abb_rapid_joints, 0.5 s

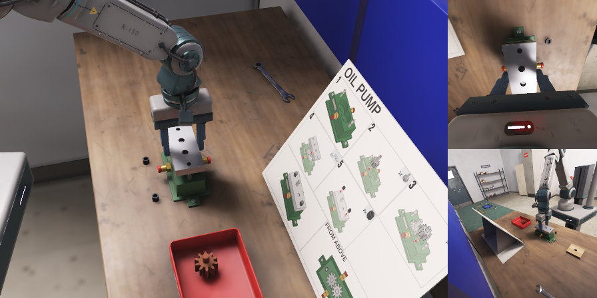R joints -4 27 21 108 -13 48 -70, 505 167 81, 0 -1 -100, -98 -22 1, 58. Torso joints 499. Camera 551 -626 830, 3 72 -69, 100 -4 1
MoveAbsJ [-4.0,26.6,21.2,108.1,-13.2,48.1,-70.5], vmax, fine, tool0;
g_MoveTo 57.7;
Set_torso [498.9];

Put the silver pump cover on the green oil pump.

MoveAbsJ [-4.5,28.0,20.6,108.8,-14.0,46.0,-69.7], vmax, fine, tool0;
g_MoveTo 47.6;
